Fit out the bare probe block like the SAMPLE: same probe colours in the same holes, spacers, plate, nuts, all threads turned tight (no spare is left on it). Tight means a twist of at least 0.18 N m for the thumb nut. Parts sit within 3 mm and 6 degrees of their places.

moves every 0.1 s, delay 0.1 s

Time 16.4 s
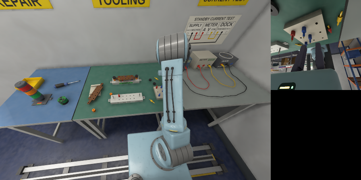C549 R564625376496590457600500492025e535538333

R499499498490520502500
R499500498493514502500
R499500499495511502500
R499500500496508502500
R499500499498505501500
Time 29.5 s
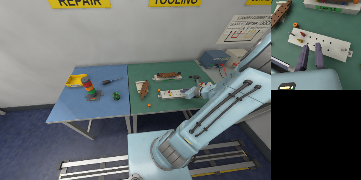C549 R595625360464564568589500546019e578524297

R558501498494530498500
R559501498494531498500
R558501498494530499500
R557502498494530500503e505503504
R553502498495528500500
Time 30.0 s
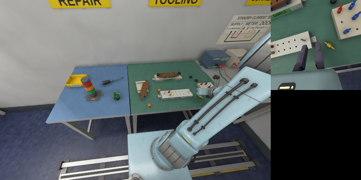C549 R627626359506573569600501491025e580525298

R546501498495525500500
R536501499496519501500
R526501500497514501500
R514500500498508500500
hold
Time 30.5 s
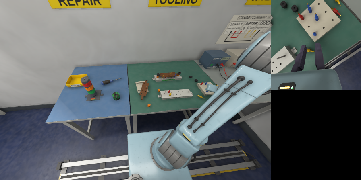C549 R644626358526577559592500460025e582527302

hold
hold
R502511508
R505522515
R506526518
R506523517501500500500
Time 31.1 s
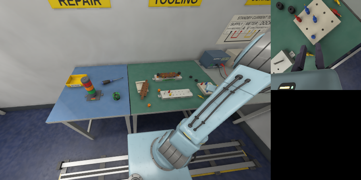C549 R646632362526577558592500460025e586532308

R506518514
R505513510500500500484
R502506506
R499503503
hold
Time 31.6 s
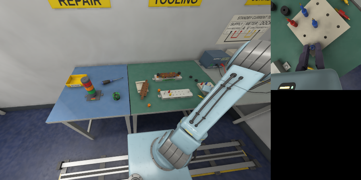C549 R648639368526577559592500460013e590536313

hold
hold
R500485500500500500490
R498470500
R491461498500497500500
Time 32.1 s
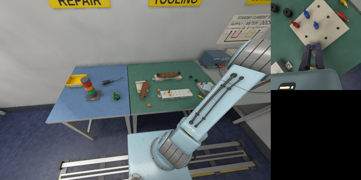C549 R647635368526577559592500460012e589535312

R481461498500494500500
R465472496500489500500
R452489496500485500500
R447498495500483500500
R445500495500482500500
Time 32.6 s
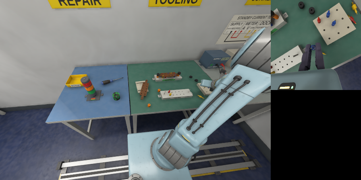C549 R630621367515576563597500478012e577525301

R445501495500482500500
R445503496500483500500
R452511496500485500500
R461520496500487501500
R478525498
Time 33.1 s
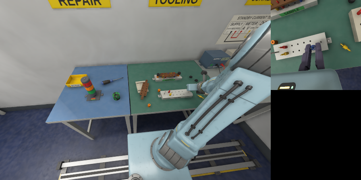C549 R603624364495576564600499508012e569521295

R493524500500498500500e515508513
R499517500e513506509
hold
hold
hold
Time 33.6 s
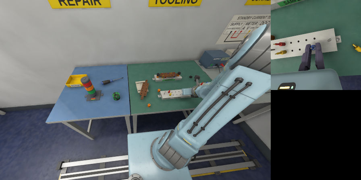C549 R599632363493576564599500512012e573524300

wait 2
R501501500
R500503499
R500505498
R500506499
R501506500
R500506500
